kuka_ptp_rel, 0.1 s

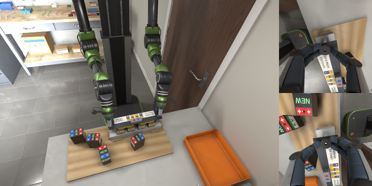R joints -8 12 78 -10 -51 -164, 603 -160 163, 0 0 -100, -100 7 1, 23, tips 0 -21 145, 12 19 146, -12 20 146. L joints -7 12 78 10 -51 164, 602 143 163, 0 0 -100, 95 -33 0, 24, tips 0 21 145, 12 -19 146, -12 -20 146. Torso joints 844. Base. Camera 1071 -144 901, -65 21 -73, 27 96 4

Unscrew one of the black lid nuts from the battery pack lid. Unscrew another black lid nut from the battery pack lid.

R: PTP_REL {A1 -0.96, A2 0.60, A3 -0.31, A4 -5.30, A5 -2.96, A6 9.16}
R: GRIP(29.9)
R: SET_thumb({thumb_x 0.0, thumb_y -2.0, thumb_z 0.1})
R: SET_index({index_x 0.0, index_y 1.6, index_z 0.1})
R: SET_middle({middle_x 0.0, middle_y 1.6, middle_z 0.1})
L: PTP_REL {A1 0.89, A2 0.59, A3 -0.40, A4 5.22, A5 -2.87, A6 -9.64}
L: GRIP(30.0)
L: SET_thumb({thumb_x 0.0, thumb_y 2.0, thumb_z 0.1})
L: SET_index({index_x 0.0, index_y -2.1, index_z 0.1})
L: SET_middle({middle_x 0.0, middle_y -1.7, middle_z 0.0})
